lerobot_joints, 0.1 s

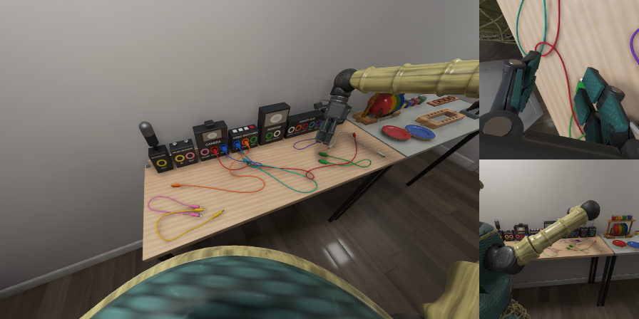R joints 127 44 42 92 -41 -88 -43, 708 -311 980, -42 19 -89, 84 -30 -46, 56. Torso joints 565. Base. Head 5 46. Camera 131 6 1415, 70 6 -72, 8 -100 0
{"j1.pos": 127.1, "j2.pos": 44.2, "j3.pos": 41.8, "j4.pos": 91.5, "j5.pos": -41.0, "j6.pos": -87.6, "j7.pos": -42.5, "grip.pos": 50, "t1.pos": 565.1, "forward.pos": 0.0, "left.pos": 0.0, "turn_left.pos": 0.0, "pan.pos": 4.5, "tilt.pos": 45.7}

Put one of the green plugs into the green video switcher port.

{"j1.pos": 130.4, "j2.pos": 48.7, "j3.pos": 39.0, "j4.pos": 99.4, "j5.pos": -54.0, "j6.pos": -77.8, "j7.pos": -43.5, "grip.pos": 50, "t1.pos": 565.0, "forward.pos": 0.0, "left.pos": 0.0, "turn_left.pos": 0.0, "pan.pos": 4.5, "tilt.pos": 45.7}
